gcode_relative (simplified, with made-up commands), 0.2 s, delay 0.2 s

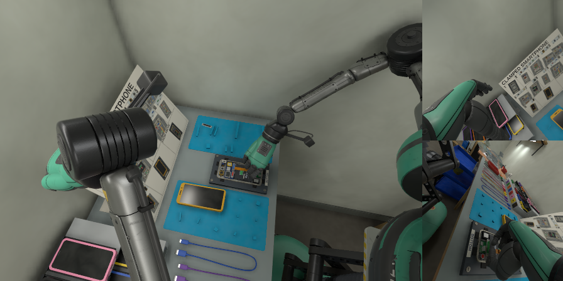R 367 -259 882, 15 3 -99, 21 98 6, 0, tips 18 37 106, 18 57 108, 7 43 74, -10 40 66, -21 39 59. L 603 40 1253, 0 0 -100, -100 0 0, 96, tips 15 12 123, 21 -106 124, 4 -106 125, -13 -107 122, -28 -104 102. Base. Camera 377 127 1617, 20 -51 -84, -94 -35 -1

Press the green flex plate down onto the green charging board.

T1 G91 G1 X-1.2 Y3.0 Z-1.4 A-0.8 B2.8 C6.7 S0.0
